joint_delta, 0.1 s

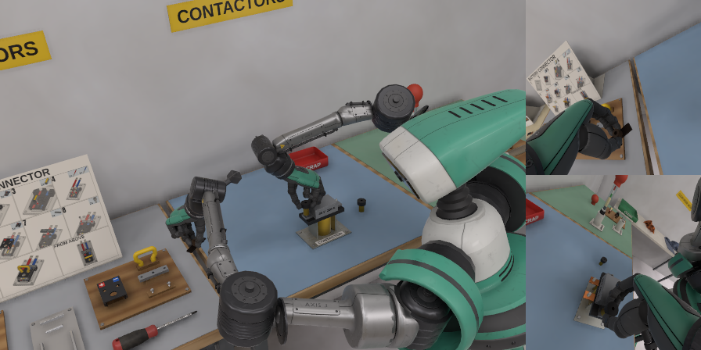R joints 141 9 -122 74 -52 114 -1, 522 -95 117, 1 0 -100, -61 -79 -1, 18, tips 17 30 124, 25 62 125, 7 64 124, -10 43 56, -22 42 51. L joints 123 45 -95 89 76 -68 43, 676 180 121, 0 0 -100, -100 7 0, 8, tips 15 -35 125, 23 -59 125, 7 -57 126, -10 -43 56, -22 -42 51. Torso joints 119. Base. Camera -111 856 896, 54 -67 -51, -81 -58 -9

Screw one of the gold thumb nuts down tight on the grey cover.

R471514489427637500735485t498513496i499496499m500493497r499500500l500500500 L501502500502500500500492t502488496i500507497m500505498r500500500l500500500 B500500500
